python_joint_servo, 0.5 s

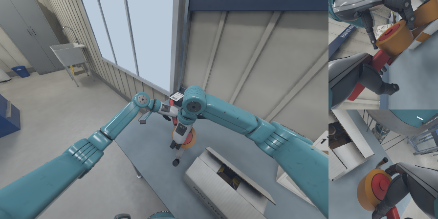R joints 65 24 -64 110 71 -101 -66, 410 -86 199, 50 -23 -84, -63 57 -53, 96, tips 1 -16 120, 23 101 124, 4 100 125. L joints 51 8 -42 73 78 -62 -82, 536 -65 187, 40 -40 -83, 32 90 -28, 50, tips 28 -9 124, 22 -74 126, 4 -73 126. Torso joints 406. Base. Head 0 42. Camera 122 0 620, 74 0 -67, 0 -100 0
right.servo_j([1.142, 0.425, -1.121, 1.927, 1.231, -1.757, -1.158])
right.gripper.move(0.096)
right.move_thumb(0.001, -0.016, 0.120)
right.move_index(0.023, 0.101, 0.124)
right.move_middle(0.004, 0.100, 0.125)
left.servo_j([0.898, 0.133, -0.731, 1.281, 1.369, -1.085, -1.435])
left.gripper.move(0.050)
left.move_thumb(0.028, -0.009, 0.124)
left.move_index(0.022, -0.074, 0.126)
left.move_middle(0.004, -0.073, 0.126)
torso.move(0.406)
base.move(0.000, 0.000, 0.000)
head.move(0.000, 0.733)

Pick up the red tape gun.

right.servo_j([1.143, 0.425, -1.120, 1.931, 1.231, -1.759, -1.155])
right.gripper.move(0.086)
right.move_thumb(0.005, 0.023, 0.125)
right.move_index(0.021, 0.078, 0.125)
right.move_middle(0.004, 0.077, 0.123)
left.servo_j([0.898, 0.133, -0.731, 1.283, 1.369, -1.086, -1.434])
left.gripper.move(0.016)
left.move_thumb(0.054, -0.008, 0.118)
left.move_index(0.019, -0.036, 0.110)
left.move_middle(0.005, -0.039, 0.105)
